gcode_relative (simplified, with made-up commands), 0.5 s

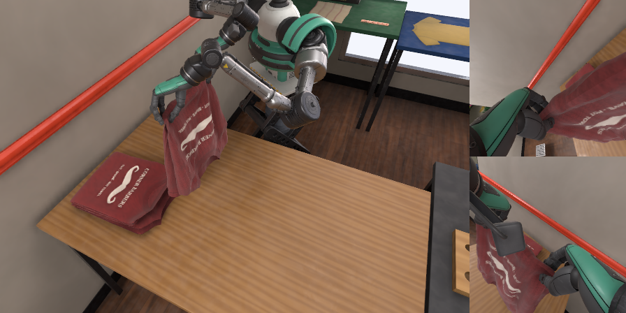R 425 183 1217, 23 16 -96, 79 -61 8, 4, tips 20 41 123, 25 60 126, 5 59 126, -13 53 122, -28 54 109. L 597 305 1215, 32 23 -92, -74 66 -9, 2, tips 17 -42 122, 24 -60 125, 3 -60 125, -13 -56 123, -27 -56 109. Base. Camera 730 952 1746, -31 -60 -74, -87 49 -3

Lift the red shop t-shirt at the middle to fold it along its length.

T1 G91 G1 X1.1 Y-2.9 Z0.4 A0.0 B0.0 C-0.2 S0.0
T2 G91 G1 X1.8 Y-4.7 Z-0.4 A0.0 B0.0 C-0.5 S0.0
M100 (base) 0.1 -0.1 0.3
